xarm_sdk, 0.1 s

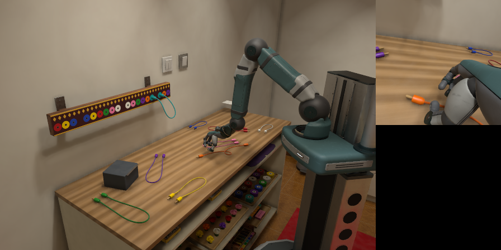R 421 -329 842, 44 9 -89, 23 -97 1, 16, tips 17 25 106, 17 69 108, 7 44 74. Base. Camera 710 968 1506, -13 -92 -37, -99 15 0
arm.set_servo_cartesian([420.7, -329.3, 841.5, 179.3, -26.7, 13.5])
arm.set_gripper_position(139)
arm.move_thumb(16.8, 25.4, 106.5)
arm.move_index(17.3, 68.7, 107.6)
arm.move_middle(6.6, 43.5, 73.9)
base.move(0.0, 0.0, 0.0)

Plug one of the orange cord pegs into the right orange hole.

arm.set_servo_cartesian([429.0, -325.6, 821.1, 179.3, -27.7, 13.4])
arm.set_gripper_position(140)
arm.move_thumb(16.6, 24.9, 106.3)
arm.move_index(17.2, 69.4, 107.6)
arm.move_middle(6.6, 43.6, 73.8)
